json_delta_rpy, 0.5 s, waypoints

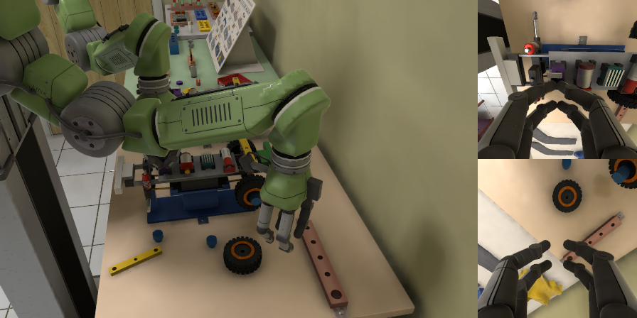R 440 -341 161, 0 -2 -100, 67 74 -1, 19, tips 19 -18 146, 18 17 146, -18 17 146, -18 -18 147. L 237 -90 172, 0 -17 -99, 100 -1 0, 0, tips 18 6 146, 18 -9 147, -18 -7 147, -18 7 147. Base. Camera 281 -809 670, 14 80 -58, 99 -17 0

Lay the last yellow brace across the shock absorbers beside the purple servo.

{"right": {"position": {"x": 1.5, "y": 0.4, "z": 0.4}, "rotation": {"roll": 0.8, "pitch": 0.0, "yaw": 0.1}, "grip": 0.16, "thumb": {"thumb_x": 0.0, "thumb_y": -0.2, "thumb_z": 0.0}, "index": {"index_x": 0.0, "index_y": 0.5, "index_z": 0.0}, "middle": {"middle_x": 0.0, "middle_y": -0.4, "middle_z": 0.0}, "ring": {"ring_x": 0.0, "ring_y": -0.1, "ring_z": 0.0}}, "left": {"position": {"x": 0.7, "y": 0.5, "z": 38.4}, "rotation": {"roll": -0.7, "pitch": 0.1, "yaw": 0.1}, "grip": 0.13, "thumb": {"thumb_x": 0.1, "thumb_y": 11.0, "thumb_z": -0.2}, "index": {"index_x": 0.0, "index_y": -7.2, "index_z": -0.1}, "middle": {"middle_x": 0.0, "middle_y": -8.5, "middle_z": -0.7}, "ring": {"ring_x": 0.0, "ring_y": 8.7, "ring_z": -0.7}}, "base": {"forward": -0.2, "left": -0.5, "turn_left": 0.0}}
